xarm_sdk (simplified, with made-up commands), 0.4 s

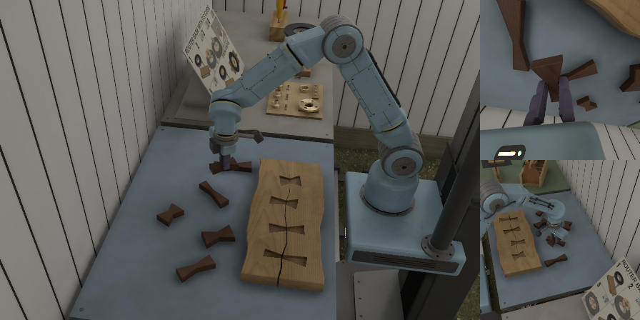R 551 95 90, 0 0 -100, -52 85 0, 19. Camera 388 1124 970, 9 -76 -64, -99 -14 3
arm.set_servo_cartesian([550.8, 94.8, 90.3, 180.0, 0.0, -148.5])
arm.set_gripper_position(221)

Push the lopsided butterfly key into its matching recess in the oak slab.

arm.set_servo_cartesian([455.7, 136.2, 89.9, 179.8, -0.2, -170.1])
arm.set_gripper_position(0)
